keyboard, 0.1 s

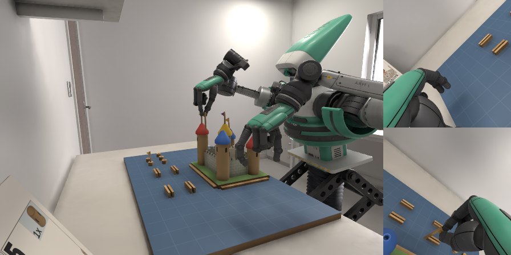R 41 90 803, -12 99 -1, -93 -12 -34, 0, tips 15 42 125, 17 55 126, 6 43 70, -10 40 62, -22 39 57. L 163 177 536, 0 100 -1, 98 0 18, 70, tips 15 -4 124, 24 -89 125, 6 -90 126, -10 -40 66, -22 -39 60. Base. Camera 347, 0 18 98, 100 3 0

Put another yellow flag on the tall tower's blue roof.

R> d15 r6 s15 e1
